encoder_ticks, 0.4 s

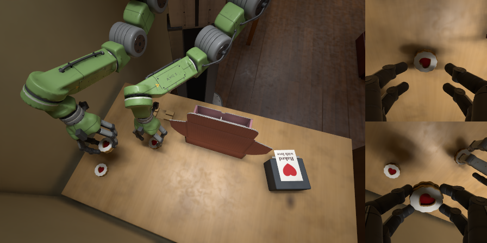R joints 31 -18 74 56 64 -134 -83, 483 -369 988, 21 16 -96, -28 96 9, 41, tips 19 -28 146, 18 29 146, -18 29 146, -18 -28 146. L joints -53 23 23 50 31 -109 -28, 428 -231 877, 13 -6 -99, 42 91 0, 57, tips 18 36 147, 18 -37 147, -18 -37 147, -18 37 147. Torso joints 788. Base. Camera 696 -75 1561, -44 -3 -90, 5 100 -6
2402,1847,2889,2685,2778,527,1109,41,19,-28,146,18,29,146,-18,29,146,-18,-28,146,1449,2309,2312,2621,2401,811,1733,57,18,36,147,18,-37,147,-18,-37,147,-18,37,147,788,0,0,2048

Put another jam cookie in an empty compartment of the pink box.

2402,1846,2889,2685,2778,527,1109,26,18,-23,145,18,20,145,-18,21,144,-18,-21,145,1454,2342,2233,2582,2356,940,1579,50,18,33,146,18,-32,146,-18,-31,146,-18,32,145,788,0,0,2048
